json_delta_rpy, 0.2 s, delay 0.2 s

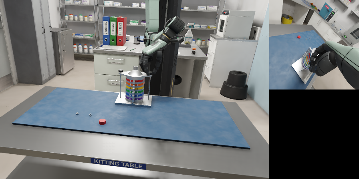R 425 245 193, 0 0 -100, 76 -65 0, 17, tips 19 38 149, 32 75 150, 7 72 150, -13 52 67. Base. Camera 1317 778 510, -75 -53 -38, -59 81 4

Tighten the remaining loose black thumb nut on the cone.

{"arm": {"position": {"x": 0.5, "y": 0.2, "z": 0.7}, "rotation": {"roll": 0.0, "pitch": 0.0, "yaw": 3.2}, "grip": 0.17, "thumb": {"thumb_x": 0.0, "thumb_y": -3.0, "thumb_z": -0.4}, "index": {"index_x": 0.4, "index_y": 3.2, "index_z": -0.7}, "middle": {"middle_x": -0.5, "middle_y": 3.0, "middle_z": -0.5}}}
